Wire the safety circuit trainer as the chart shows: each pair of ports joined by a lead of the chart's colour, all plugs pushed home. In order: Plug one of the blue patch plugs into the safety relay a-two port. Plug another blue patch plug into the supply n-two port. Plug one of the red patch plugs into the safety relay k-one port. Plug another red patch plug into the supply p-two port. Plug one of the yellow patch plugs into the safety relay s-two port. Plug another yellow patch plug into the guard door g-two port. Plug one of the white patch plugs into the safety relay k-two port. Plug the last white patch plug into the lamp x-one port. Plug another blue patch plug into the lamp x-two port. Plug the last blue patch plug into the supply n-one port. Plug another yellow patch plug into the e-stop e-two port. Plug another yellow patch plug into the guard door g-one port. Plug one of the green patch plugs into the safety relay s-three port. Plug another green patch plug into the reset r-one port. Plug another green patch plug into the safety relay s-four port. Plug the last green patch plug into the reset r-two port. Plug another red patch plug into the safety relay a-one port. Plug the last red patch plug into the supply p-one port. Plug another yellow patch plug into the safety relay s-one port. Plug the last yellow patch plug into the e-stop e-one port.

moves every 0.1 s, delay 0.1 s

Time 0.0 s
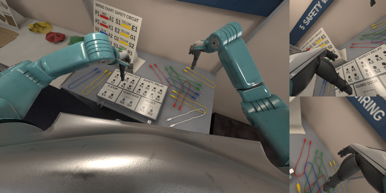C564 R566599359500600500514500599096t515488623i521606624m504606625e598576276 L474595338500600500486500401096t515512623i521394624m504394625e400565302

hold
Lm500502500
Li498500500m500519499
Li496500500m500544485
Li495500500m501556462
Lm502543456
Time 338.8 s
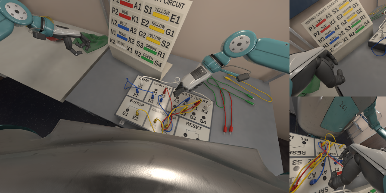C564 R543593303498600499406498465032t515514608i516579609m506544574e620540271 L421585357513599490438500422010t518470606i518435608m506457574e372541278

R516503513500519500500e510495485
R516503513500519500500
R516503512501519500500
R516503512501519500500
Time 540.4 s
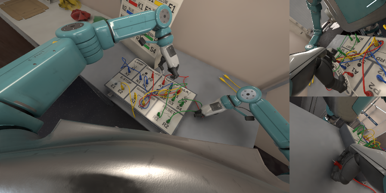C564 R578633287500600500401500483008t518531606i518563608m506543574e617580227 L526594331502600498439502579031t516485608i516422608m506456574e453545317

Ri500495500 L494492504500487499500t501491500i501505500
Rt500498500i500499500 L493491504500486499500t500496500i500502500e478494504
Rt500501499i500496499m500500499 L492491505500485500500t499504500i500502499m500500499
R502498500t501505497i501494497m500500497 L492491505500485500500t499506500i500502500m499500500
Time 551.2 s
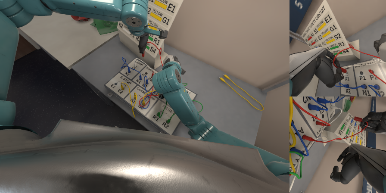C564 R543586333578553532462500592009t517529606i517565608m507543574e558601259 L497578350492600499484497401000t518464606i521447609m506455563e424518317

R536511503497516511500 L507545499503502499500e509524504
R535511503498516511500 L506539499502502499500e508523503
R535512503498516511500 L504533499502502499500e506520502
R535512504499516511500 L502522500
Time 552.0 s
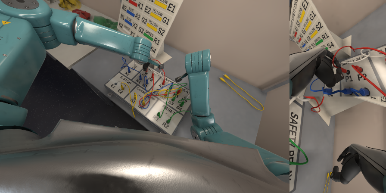C564 R573596335562579495508500600009t517529606i517565608m507543574e560600260 L501604350493600504480502402000t518464606i521447609m506455563e429532319

R535512504503516511500
R534512504503516510500e512496504
R535513505504515510500e523495504
R536513505505515510500e529495502
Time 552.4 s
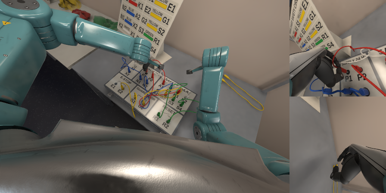C564 R587602336545588484532500595009t517529606i517565608m507543574e563599262 L501604350493600504480502402000t518464606i521447609m506455563e429532319

R535513504505516510500e531494501
R534512504506516510500e530493500
R534513505506516510500e527493499
R535513505507516509500e519495500
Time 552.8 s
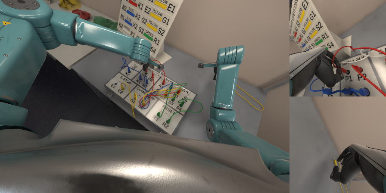C564 R601608338528594482553500585009t517529606i517565608m507543574e576597262 L501604350493600504480502402000t518464606i521447609m506455563e429532319

R535513505508515508500
R534514505508515508500
R534514505508516508500
R533515505509516507500
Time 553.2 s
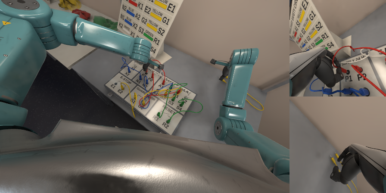C564 R614613340513598487569500572009t517529606i517565608m507543574e581595263 L501604350493600504480502402000t518464606i521447609m506455563e429532319

R532515505509515506500
R526513504507510504500
R519510503504505502500
R510506501
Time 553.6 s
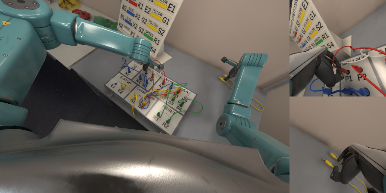C564 R628620343500600498584501554009t517529606i517565608m507543574e583593265 L501604350493600504480502402000t518464606i521447609m506455563e429532319

R504503500
R500501500500500499500
hold
hold
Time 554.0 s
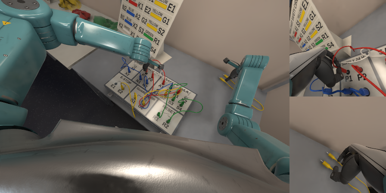C564 R631622343500600500585500553009t517529606i517565608m507543574e584592265 L501604350493600504480502402000t518464606i521447609m506455563e429532319

hold
L499503502502500501500
L499505503504500501500
L499506502504499501500
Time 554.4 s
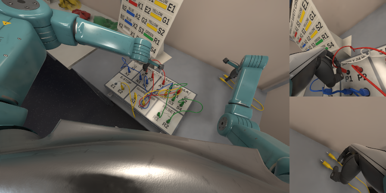C564 R631622343500600500585500553009t517529606i517565608m507543574e584592265 L500604350493600505480503402000t518464606i521447609m506455563e430533319

L500505501
L500505500500500500500
L500504500
L500503500
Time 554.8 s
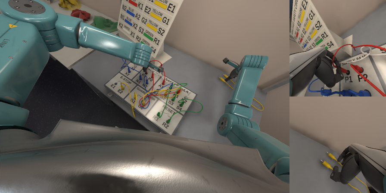C564 R631622343500600500585500553009t517529606i517565608m507543574e584592265 L500607351492599508481506402000t518464606i521447609m506455563e430534319

hold
L500502500
hold
hold
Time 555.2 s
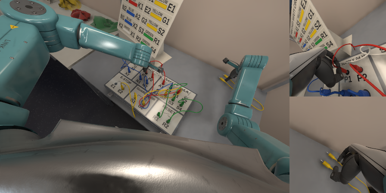C564 R631622343500600500585500553009t517529606i517565608m507543574e584592265 L500607351492599508481506402000t517464606i521447609m506455563e430535319

L499503500
L499504500
hold
L500504500
hold
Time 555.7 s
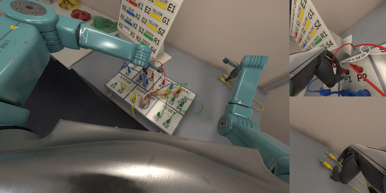C564 R631622343500600500585500553009t517529606i517565608m507543574e584593265 L500607351492599508480507402000t517464606i521447609m506455563e430535319

hold
hold
hold
L499505499498500497500t502487493i501514491
L499506498496501493500t502486492i501515490
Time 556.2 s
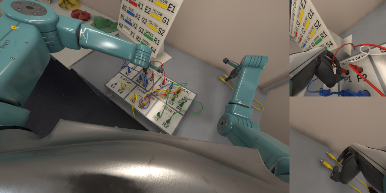C564 R631622343500600500585500553009t517529606i517565608m507543574e584592265 L500608351492599508481507402000t517464606i521447609m506455563e430535319

L499507499496501494500
L499510499497500496500
L499514499
L499516499
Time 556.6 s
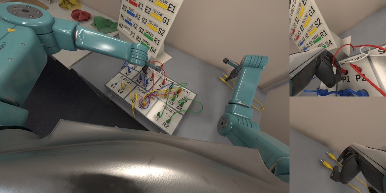C564 R631622343500600500585500553009t517529606i517565608m507543574e584593265 L501609351500600504480504402000t517464606i519447609m506455563e427537319

R500501501 L498517499
L498517498e503506500
L498518498
hold
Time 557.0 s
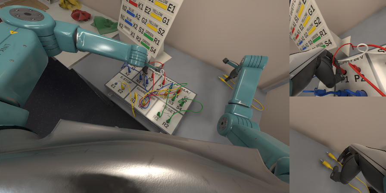C564 R631622343500600500585500553009t517529606i517565608m507543574e584593265 L501610352502600505480505402000t517465605i520446608m506455563e427538319

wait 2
L497516498
L496516498
L496517498
L496517497
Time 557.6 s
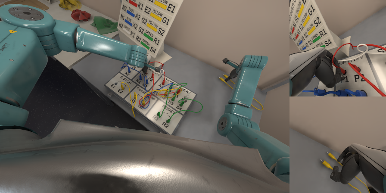C564 R631622343500600500585500553009t517529606i517565608m507543574e584593265 L501610352502600505480505402000t517465605i520446608m506455563e426537319

L497514499
L497514499
hold
hold
R497503506 L497508499t502487494i502513493m500500501
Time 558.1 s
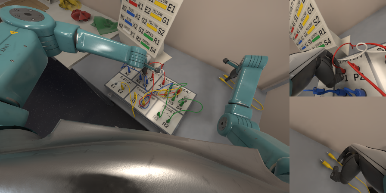C564 R631622343500600500585500553009t517529606i517565608m507543574e584593265 L501611351502600504480505402000t517465605i520446607m506455563e426538319

R494504511500499500500 L497502499t501494498i500504497m500501505
R491506513 L497499499t501503501i499492500m500499507
R491507512500499500500 L497495499t501506502i499488500m500501510
R491508512500499500500 L499486500t500508502i498487500
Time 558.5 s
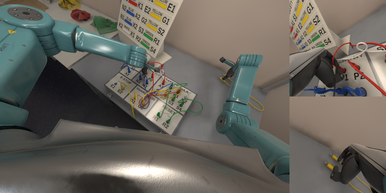C564 R628624347500600500585500553009t517529606i517565608m507543574e583592267 L500610350501600503480503402001t518465606i519443607m506456568e426537318

R492510512500499500500 L500479500i499493500m500501504e498485500
R493513510500499500500 L500475500t500502499i500498500
R495514507500499500500 L500475500i500501500
R499513502 L500477500
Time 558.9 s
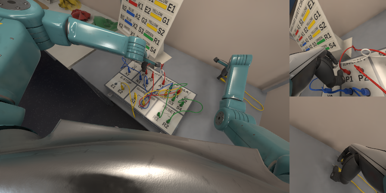C564 R625629352500600499584500555009t517529606i517565608m507543574e581590270 L500601350501600503480503402012t518472607i518434607m506457574e425532318

R502511497 L500480501
R505507492 L500489500
R506502490
R506501492
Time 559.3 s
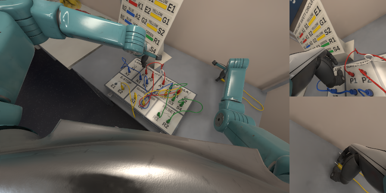C564 R626632350500600499584500555009t517529606i517565608m507543574e581591269 L500595350501600503480503402011t518472606i517434607m506457574e423528318

R504501495
L500500500
hold
R500501499
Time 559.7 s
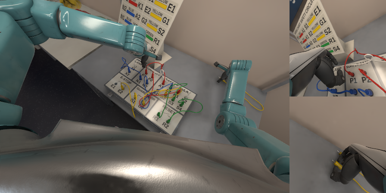C564 R628633348500600500584500555009t517529606i517565608m507543574e582592267 L500595350501600503480503402011t518472606i517434607m506457574e423528318

hold
Rt500502500i500497500 L501500500
Rt500504500i501495500 L503498500500501500500
R500501500t500504500i501495500 L505495499500502500500
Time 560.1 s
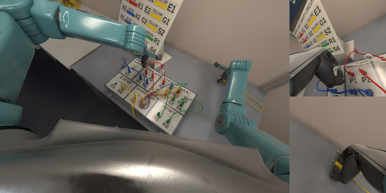C564 R628633348500600499584500555008t517530607i518563608m507543574e582592266 L500595350501600503480503402011t518472606i517434607m506457574e424528318

Rt500503500i501494500 L507494499500502500500
R500501500t500502500i500495500 L507494499500502501500
Rt500501500i500499500 L507494500500502501500
R499501500t500500498i500498498 L507493500500502500500e504492500
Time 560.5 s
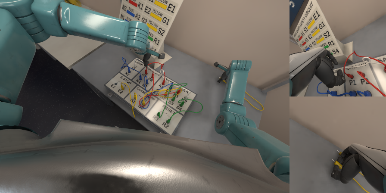C564 R628633348500600500584500555002t517533607i518558608m507543574e582592266 L503592350500600503477503403011t518471606i517434607m506457574e425527318

R497496500t501503497i501496497m500500497 L509493499500502500500
R495491499499499499500t501505496i501494496 L510492498500503500500
R492488499497495498500m500500497 L511491498500503501500
R489488500495492496500t500506498i501493497m500500497 L512490499500503501500
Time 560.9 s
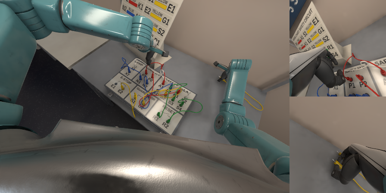C564 R626631348501600498583500556001t518534605i519557607m507543571e581592266 L506589349500600503474503404011t518472606i517434607m506457574e428525318

R486486500493489494500m500500497 L513491499500503500500
R483484499491487493500m500500497 L512491498499503500500
R482484499491485492500m500500497 L512491498500504500500
R481484499491485492500 L512491499500504501500
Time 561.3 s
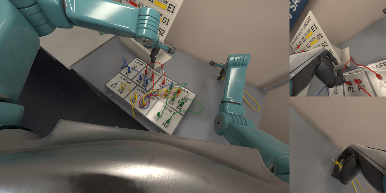C564 R620624347511599489572500569001t517534606i519557607m507543568e581593266 L512585349499600502469502405011t518472606i517434607m506457574e432523319

R481485498492485491500m500500497 L513491498500503501500
R481484499493485490500 L513491498500503500500
R480485498493485490500 L512491499500503500500
R480485499493486490500m500501498 L512491499500503501500
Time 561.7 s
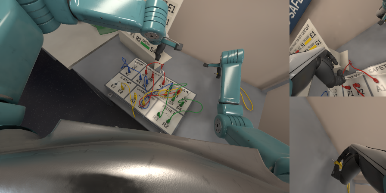C564 R614618346526595483557499582001t517534606i519557607m507543565e581593266 L517582348499600503465502406011t518472606i517434607m506457574e436521319

R481486499494486490500 L513492498500503501500
R481486498495485489500 L513492498500504500500e510493499
R480486498495485489500 L512491499500503500500
R479486498495485488500 L512491498500503500500
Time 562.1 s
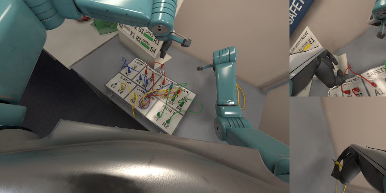C564 R605611345547586483535500594001t517534606i519557607m507544563e581594264 L522577347498600503460501408011t518471606i517434607m506457574e440519318

R480485498496486488500 L513492498500503500500
R480486498498486488500 L513492498500504501500
R480486498498485488500e507500495 L513491498500504501500
R480486498498485488500e508499496 L513491498500503500500
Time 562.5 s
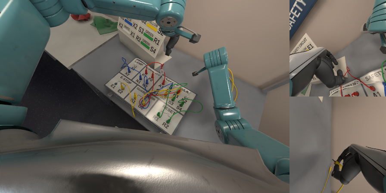C564 R597604345565576492513500599001t517534606i519557607m507544563e582595263 L528573347497600503455501411011t518471606i517434607m506457574e445517318

R479486498499485488500 L513492499500503500500
R479487498500486488500 L513492499500503500500
R480487498501486488500 L513492498500503500500
R480487498502485488500 L513492498501503501500
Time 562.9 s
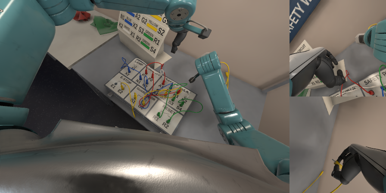C564 R589598345577564504494500600001t517534606i519557607m507544563e585595261 L533570346497600502452501412011t518472606i517434607m506457574e449516317

R480486497502485489500 L513492498501504501500
R480486497502485489500 L513492498500504500500
R480487498504485488500 L513492498500503500500
R480487498504486488500 L513492498500503500500
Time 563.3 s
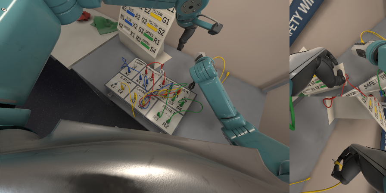C564 R580591344584548527469500595001t517534606i519557607m507544563e588594258 L539566345496600503447500415011t518471606i517434607m506457574e454515316

R480487497505486489500 L513492499500503501500
R479486497506485489500 L513493499500503501500
R479487497506485489500 L513493498500503500500e511505498
R480487498506485490500 L513493498500503500500e510506498
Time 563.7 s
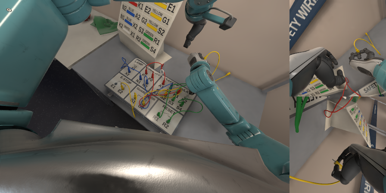C564 R571584344582530548449500586001t517534606i519557607m507544563e592594255 L545563344495600503443500418011t518472606i517434607m506457574e459514315

R480487498507485490500 L509496499500503500500
R481487497508485490500 L507498499
R480487497508485491500 L506498499501501500500
R481487497508486492500 L506498499501501500500
